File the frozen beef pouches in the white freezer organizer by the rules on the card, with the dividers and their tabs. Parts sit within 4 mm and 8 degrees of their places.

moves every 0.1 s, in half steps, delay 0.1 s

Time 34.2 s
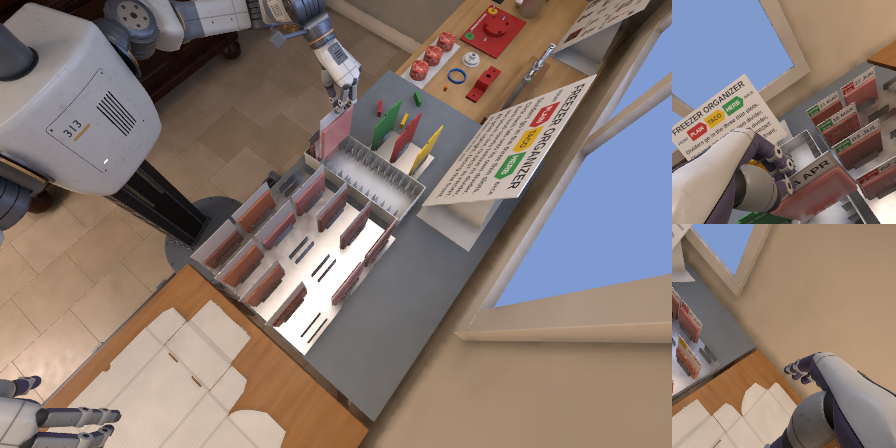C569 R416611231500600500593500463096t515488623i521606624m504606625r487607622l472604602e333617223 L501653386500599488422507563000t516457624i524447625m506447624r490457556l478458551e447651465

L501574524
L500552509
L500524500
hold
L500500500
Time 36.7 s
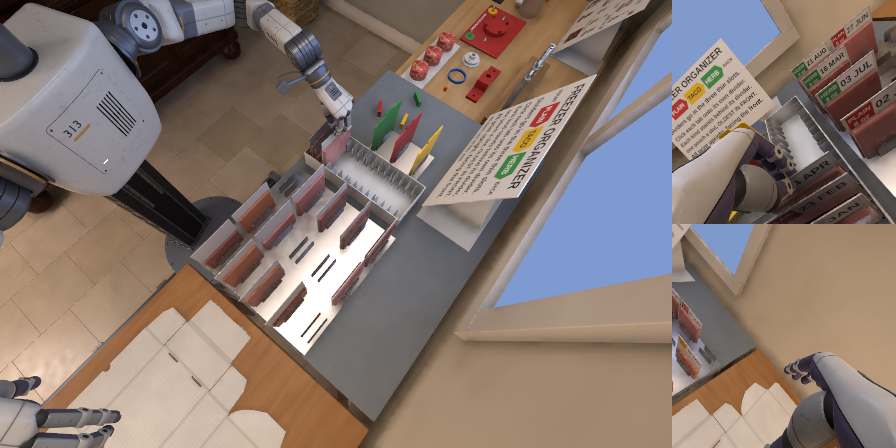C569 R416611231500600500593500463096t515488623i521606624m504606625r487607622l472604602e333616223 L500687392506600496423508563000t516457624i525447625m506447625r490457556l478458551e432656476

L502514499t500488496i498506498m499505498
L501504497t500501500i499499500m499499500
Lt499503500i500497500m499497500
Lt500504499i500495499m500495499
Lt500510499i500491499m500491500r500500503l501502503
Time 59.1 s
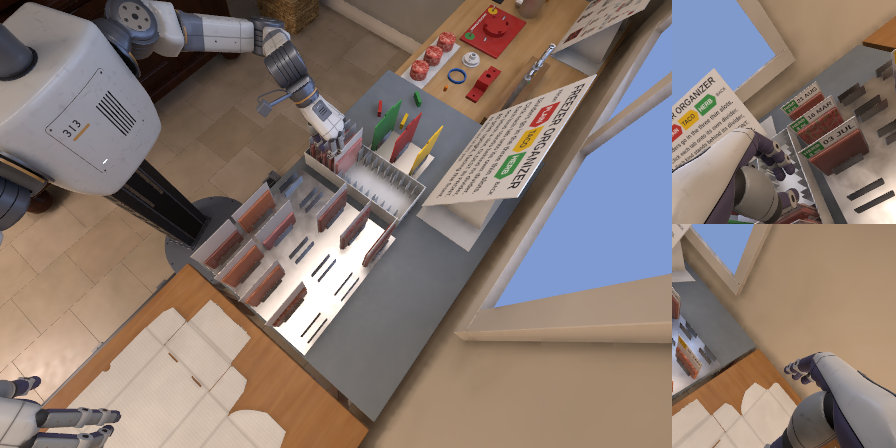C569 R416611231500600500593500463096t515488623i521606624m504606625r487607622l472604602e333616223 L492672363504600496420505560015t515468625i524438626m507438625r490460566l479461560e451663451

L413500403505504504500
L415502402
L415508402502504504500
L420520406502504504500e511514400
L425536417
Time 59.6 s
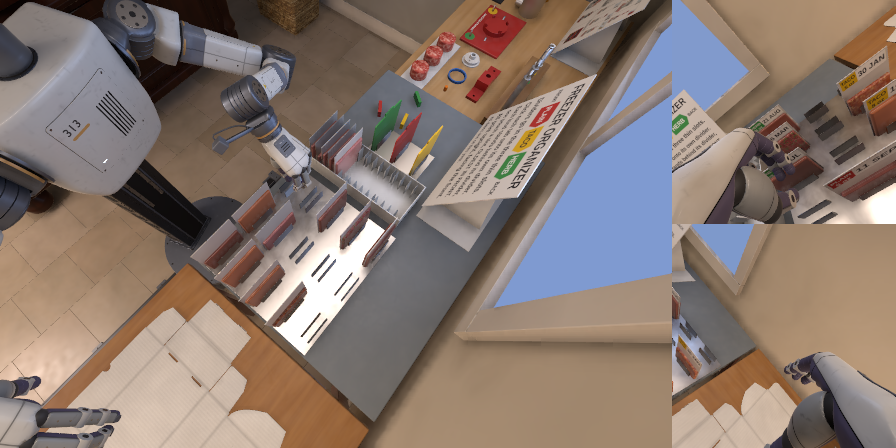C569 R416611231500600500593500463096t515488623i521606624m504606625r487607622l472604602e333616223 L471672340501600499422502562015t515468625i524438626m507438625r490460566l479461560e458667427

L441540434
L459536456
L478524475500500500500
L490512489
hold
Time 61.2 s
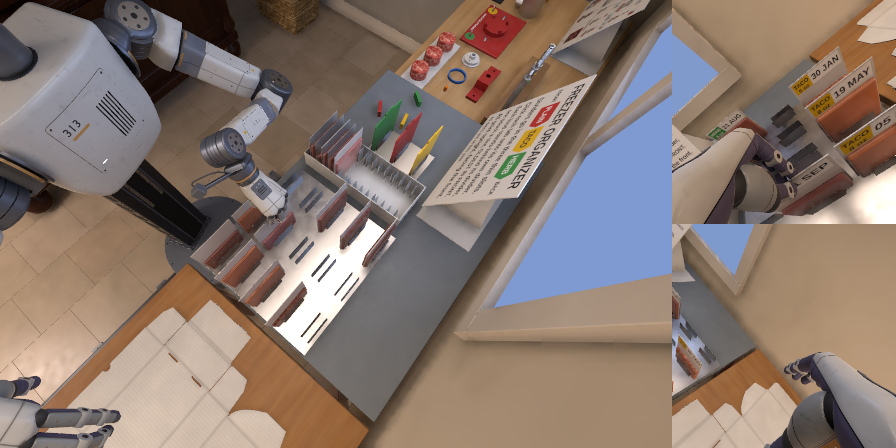C569 R416611231500600500593500463096t515488623i521606624m504606625r487607622l472604602e333616223 L458689325500600500423500563000t515461625i524447627m507447626r490460566l479461560e454676415

Lt507456470i493524487m498519486l501500497
Lt507458472r500500497
Lt507458473i494525487m499520488r500500497l501499497
Li493524487r500500497
Lr500500497l500500498
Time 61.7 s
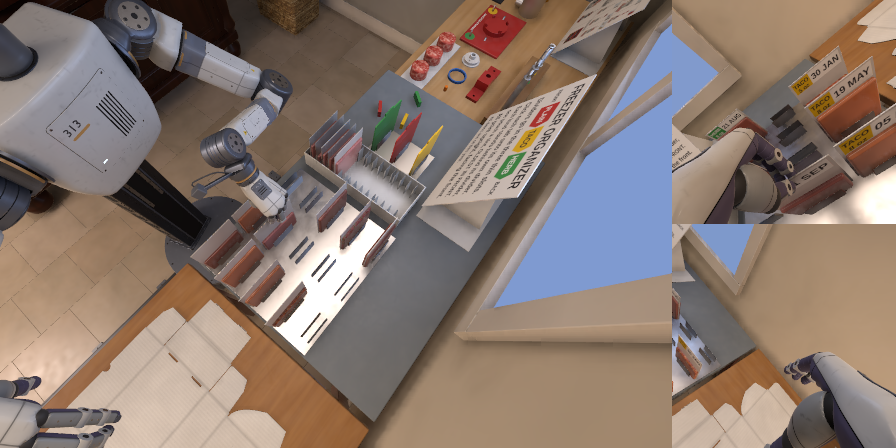C569 R416611231500600500593500463096t515488623i521606624m504606625r487607622l472604602e333616223 L458689325500600500422500563000t515458624i524448626m506447625r490460562l479461556e454676415

Lr500500497l500500498
L500498500
L500496500
L500484500r499499499l500499499
L498464501499500498500
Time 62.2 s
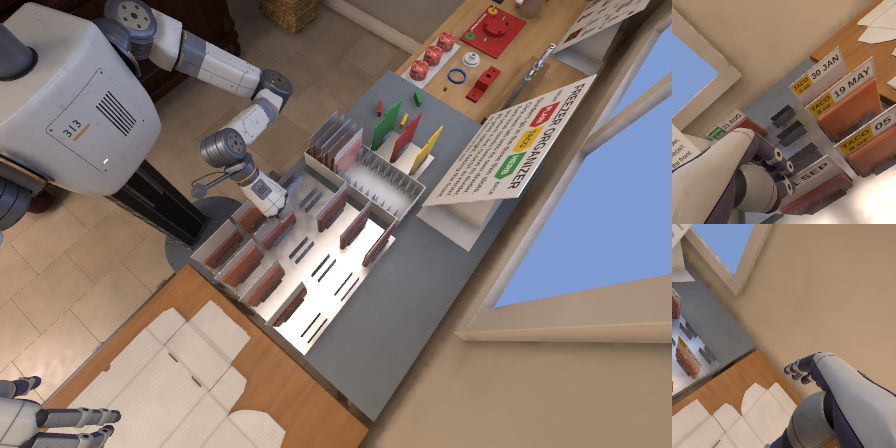C569 R417611231500600500593500463096t515488623i521606624m504606625r487607622l472604602e333616223 L458689325500600500422500563000t515458624i524448626m506447625r491460558l479460553e454676415

L501432502498500496500
L502400504495500496500r500499499l500499499e531454473
L513380511495500496500e545428483
L525378526495500496500e554398513
L545388542496500497500i493524487r500498499e555382557
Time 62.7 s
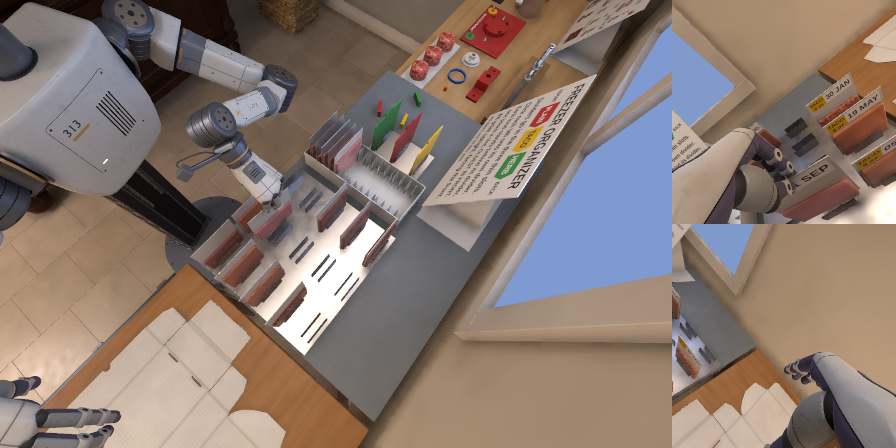C569 R416611231500600500593500463096t515488623i521606624m504606625r487607622l472604602e333616223 L459669326503600497423505563000t514458624i524448626m506447625r490459557l478458551e459668411

L563406560495500498500e536390583
L576428573494500501500e513432599
L585452582495500503500e493466603
L593468587496500505500e480488601
L595480588e475494594
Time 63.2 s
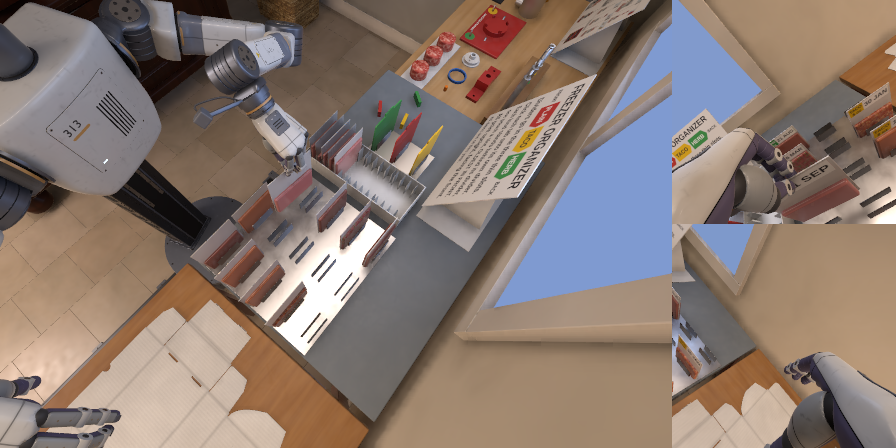C569 R416611231500600500593500463096t515488623i521606624m504606625r487607622l472604602e333616223 L476651342504600493423507563000t514458624i524448626m506447625r490457556l478458551e466648429

L595484588496500502500e471494587
L595484588495500503500e471496574
L595486588e472502559
L596490590496498502500
L593506587496498502500
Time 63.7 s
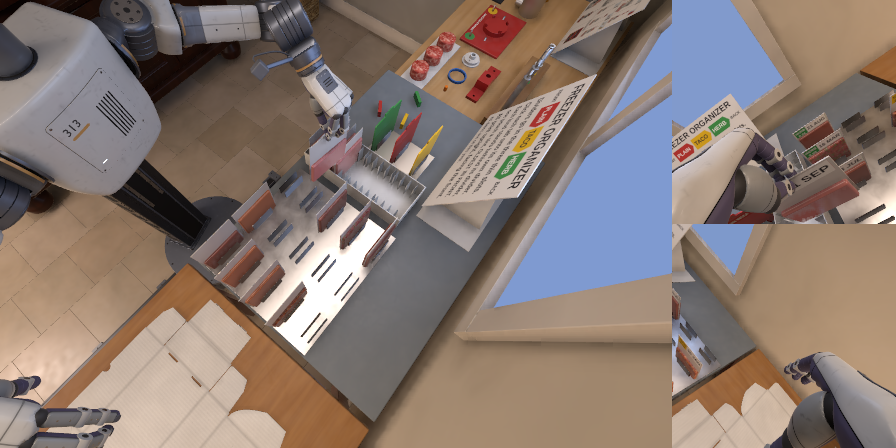C569 R416611231500600500593500463096t515488623i521606624m504606625r487607622l472604602e333616223 L498647363501599490422507563000t514458624i524448626m506447625r490457556l478458551e459647448

L585530582
L570562565496500502500
L548586545
L526590525
L510570511
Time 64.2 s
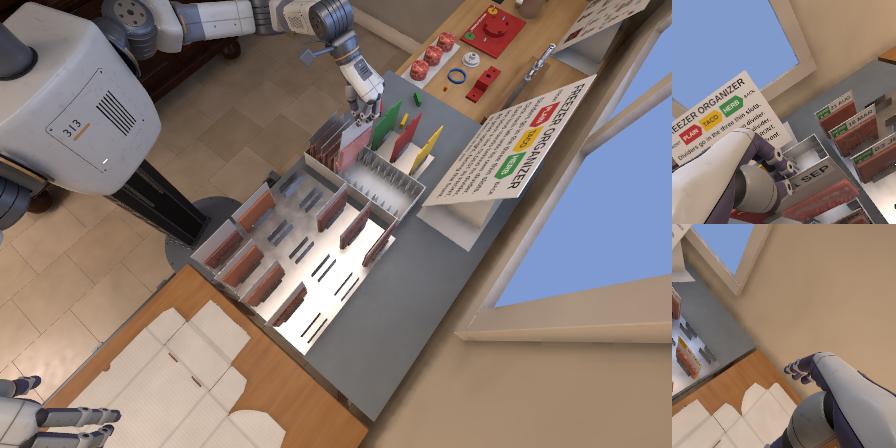C569 R417611231500600500593500463096t515488623i521606624m504606625r487607622l472604602e333616223 L515660378499599487422507562000t514458624i524448626m506447625r490457556l478458551e453650458

L502540504
L499516498
L499504498
hold
hold
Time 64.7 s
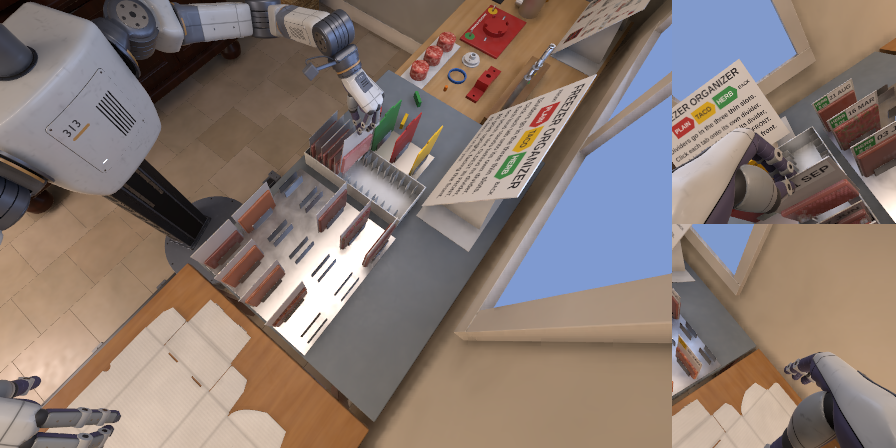C569 R416611231500600500593500463096t515488623i521606624m504606625r487607622l472604602e333616223 L516667379500599487422508562000t514458624i524448626m506447625r490457556l478458551e450653460

L495510507498492501500
L494520514496486502500
L495528516498488501500
L503528514
L506530511500498500500
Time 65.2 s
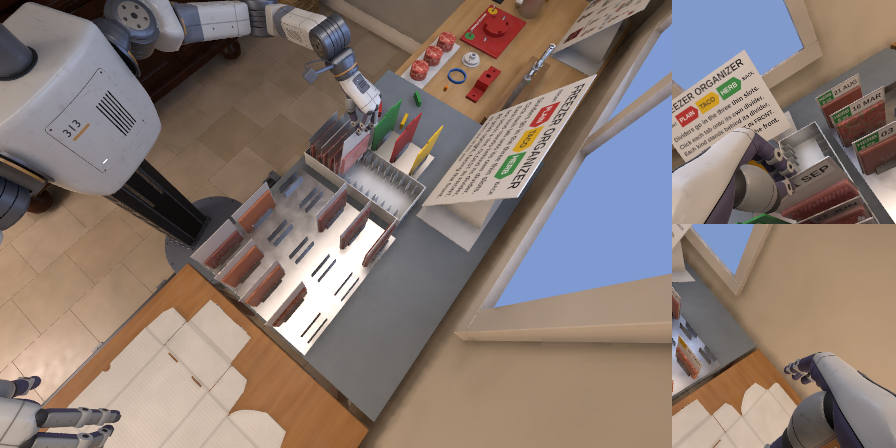C569 R416611231500600500593500463096t515488623i521606624m504606625r487607622l472604602e333616223 L515671381500599486418508557000t514458624i524448626m506447625r490457556l478458551e448654463

L508530507
L505528506
L503526505501500497500
L499518503
hold
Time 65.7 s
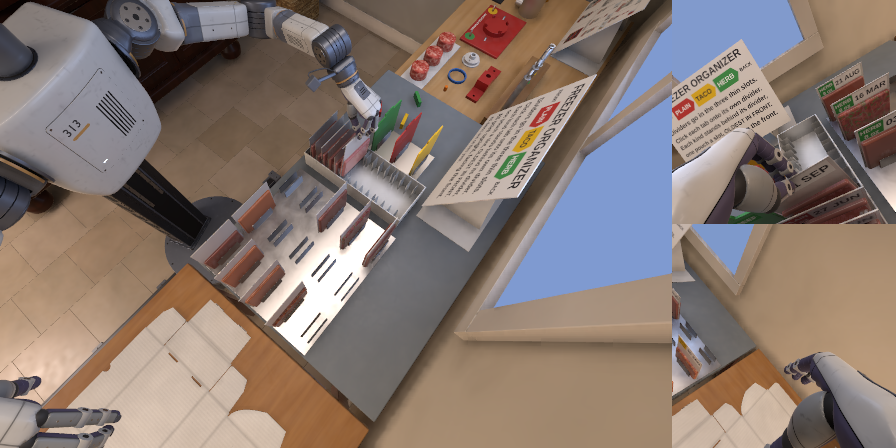C569 R416611231500600500593500463096t515488623i521606624m504606625r487607622l472604602e333616223 L517678383501599486418508556000t514458624i524448626m506447625r490457556l478458551e445656464

hold
L493518490508500494500
L486536482514500488500i493525486m499521487
L482548478516500487500
L487544484511500490500
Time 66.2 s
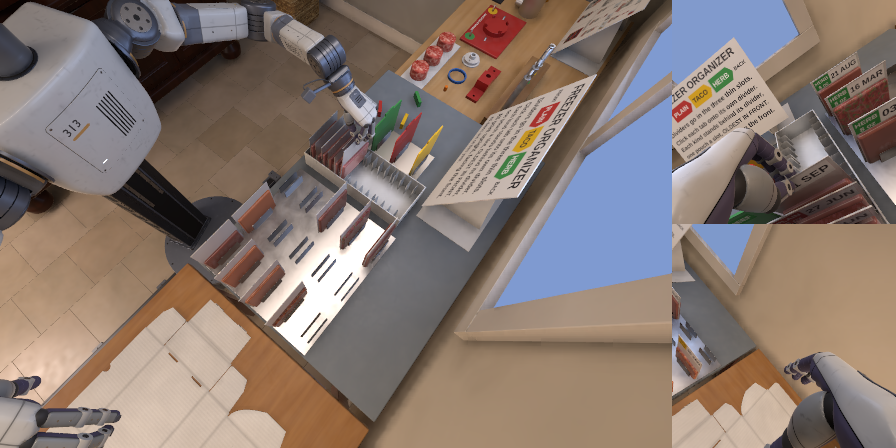C569 R416611231500600500593500463096t515488623i521606624m504606625r487607622l472604602e333616223 L515683381505600492418509557000t514458624i524448626m506447625r490457556l478458551e445657464

L491536491506500495500
L496528497t505467482i495519491m499516491
L501514497t502488495i498507497m500506497
L504504498t500501500i500499500m500499500
Lt500503500i500497500m500497500
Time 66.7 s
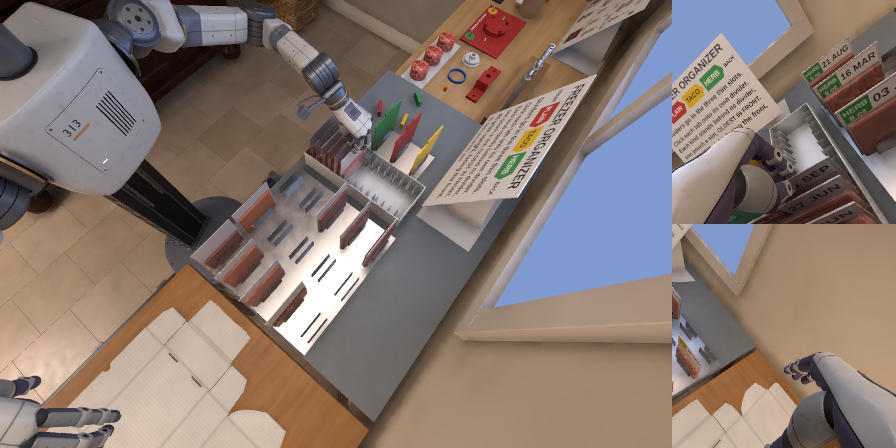C569 R416611231500600500593500463096t515488623i521606624m504606625r487607622l472604602e333616223 L514689380509599495418510557000t515459624i524448626m506446625r490457556l478458551e444660463

Lt500504500i500495500m500495500
Lt500509499i501490499m499490499r500502503l500501501
L500500500t500508500i500492500m500494500r500502506l501502505
Li500496500m500498500r500500505l500501504
Lt501501501r500500503l500501502
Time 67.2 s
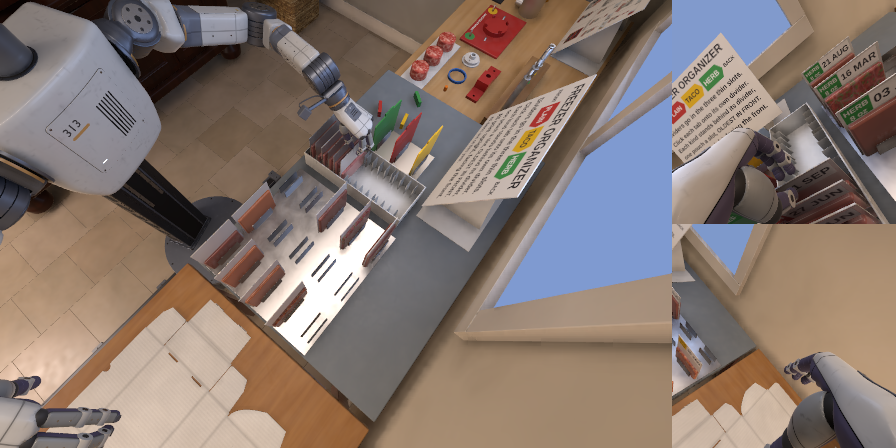C569 R416611231500600500593500463096t515488623i521606624m504606625r487607622l472604602e333616223 L514690379509600495418510557015t514468624i524438625m506437625r490459560l479460554e444660463

Lr500500502l500500502
L500498500r500500502
L500480500r500500502
L499458498r500500502l500500502
L497424490
L490410476r500501501
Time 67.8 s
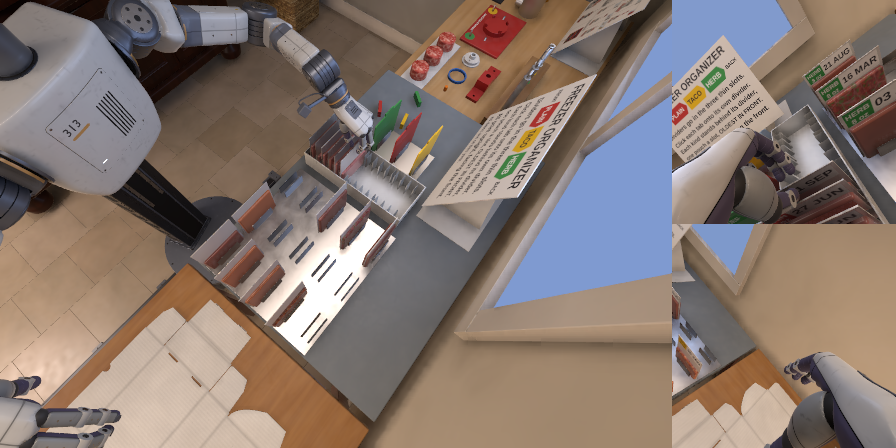C569 R416611231500600500593500463096t515488623i521606624m504606625r487607622l472604602e333616223 L514686379509600495418510557015t515468625i524438625m506438625r490459564l478460557e445659462

L477420442501502502500r500501501l501500501
L464452413r500501501
L455480392502504504500
L453494387e542510415
L453500387502502504500
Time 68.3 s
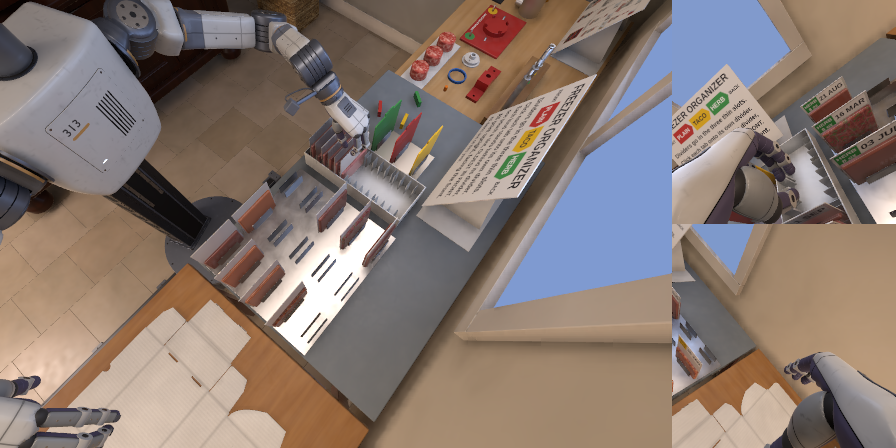C569 R416611231500600500593500463096t515488623i521606624m504606625r487607622l472604602e333616223 L508671365508600496419509558015t515468625i524438625m506438625r490460566l479460559e454658451

L453500387502502504500
L453500387502502504500
L452500385502502504500
L453500387501502502500
L453500387501504502500
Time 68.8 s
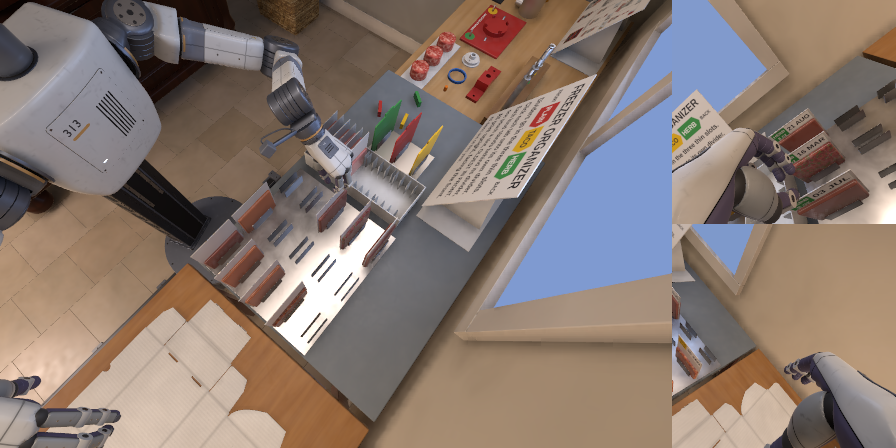C569 R416611231500600500593500463096t515488623i521606624m504606625r487607622l472604602e333616223 L497671338505600497420505560015t515468625i524438625m506438625r490460566l479460559e461661428

L453500389501504502500
L453500387502502504500
L453498387502502504500
L453498387e493482395
L453500387501504502500e488478398
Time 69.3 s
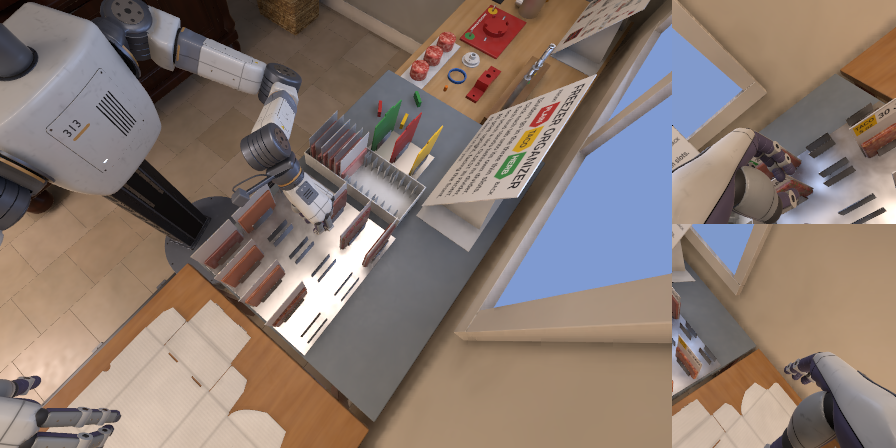C569 R416611231500600500593500463096t515488623i521606624m504606625r487607622l472604602e333616223 L486671311502600499421502561015t515468625i524438625m506438625r490460566l479460559e463660402

L453502389
L453508389501502502500
L453514392501502502500e473474408
L456530399e482458426
L464540413e491446444
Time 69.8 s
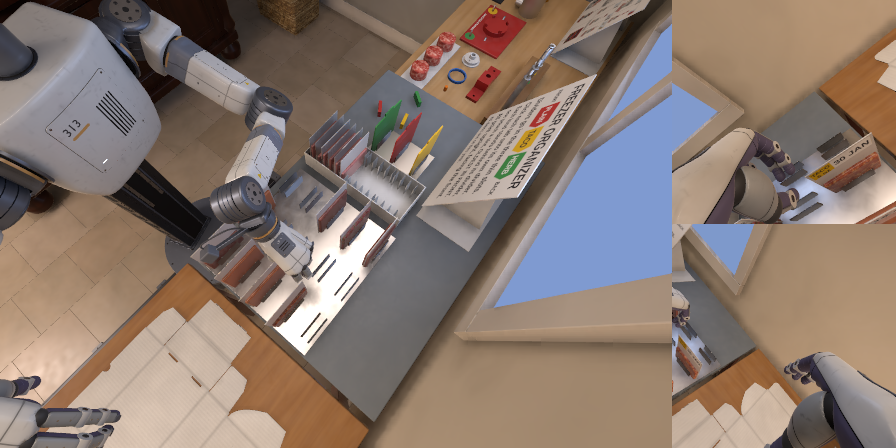C569 R416611231500600500593500463096t515488623i521606624m504606625r487607622l472604602e333616223 L475673285500600500422500563015t515468625i524438625m506438625r490460566l479460559e458655378

L475540439498500501500e495456464
L485528463e498468479
L493516483e500484491
hold
hold
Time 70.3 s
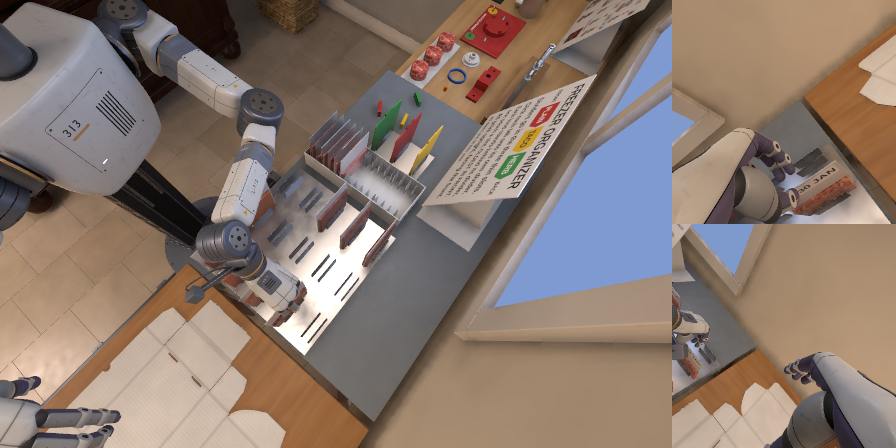C569 R416611231500600500593500463096t515488623i521606624m504606625r487607622l472604602e333616223 L469680271500600500423500563015t515468625i524438625m506438625r490460566l479460559e456646369

hold
hold
L503520501500498500500e502500504
L507540501t500494500i500505500m500505500e505494504
L507548501e506490503
L504540500500498500500t500494500i500506500m500505500e506486503
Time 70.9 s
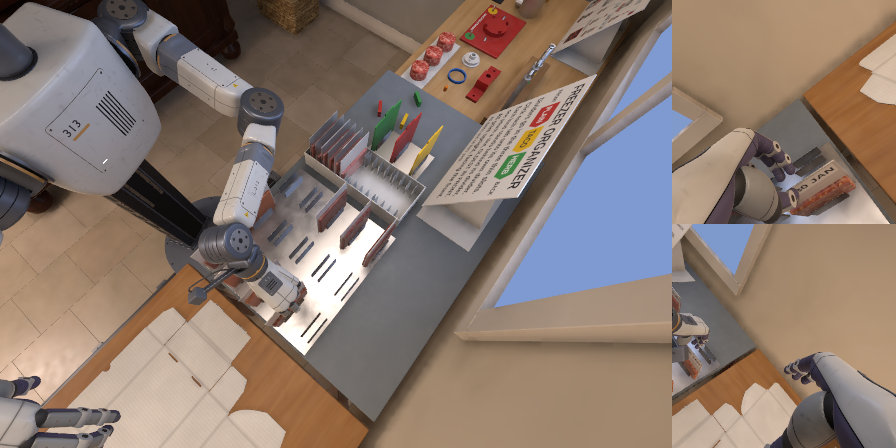C569 R416611231500600500593500463096t515488623i521606624m504606625r487607622l472604602e333616223 L469683271500600500422500563012t515467625i524439626m506439625r490460566l479460559e457645369

L500526500t500495500i500506500m500505500e504490503
Lt500495500i500506500m500505500
Lt500496500m500505500
Lt501483493i498508496m500506496r500500499l500500499
Lt504466482i495516492m499513491r500500497l500500497
